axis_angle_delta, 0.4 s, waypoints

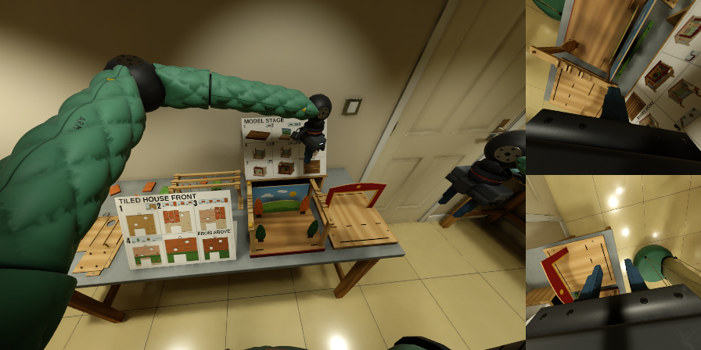R 435 -621 293, 0 0 -100, -100 0 0, 40. L 706 -246 302, 0 0 -100, 97 26 0, 0. Base. Camera 145 -15 721, 75 -7 -65, -9 -100 0

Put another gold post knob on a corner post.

right position: 0.0 0.0 0.0; rotation: -0.93 -0.36 0.01 0.1
left position: 4.9 6.6 1.9; rotation: 0.01 0.01 -1.00 10.9; gripper: 3.0
base: 0.0 0.0 0.0
